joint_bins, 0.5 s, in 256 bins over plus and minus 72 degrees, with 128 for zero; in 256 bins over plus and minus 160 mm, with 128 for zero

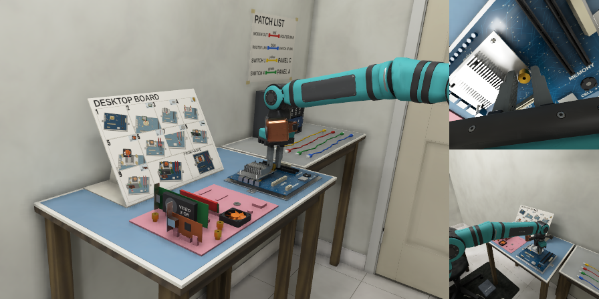R joints 15 23 81 0 75 -167, 854 -213 848, 0 0 -100, -48 -88 0, 21. Base. Camera 332 849 1225, 54 -79 -28, -82 -57 6

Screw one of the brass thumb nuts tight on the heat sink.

128 128 128 128 129 168 0 128 128 128
